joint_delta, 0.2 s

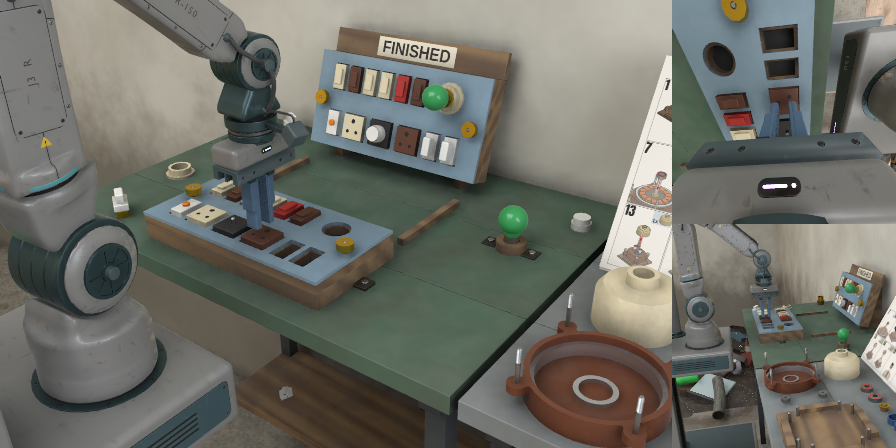R joints -5 -9 -12 140 -2 48 85, 325 -36 80, 0 0 -100, -100 0 0, 14. Torso joints 398. Camera -324 -735 565, 67 58 -47, 64 -77 -4

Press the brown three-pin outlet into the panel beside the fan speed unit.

R501505498503501492497500
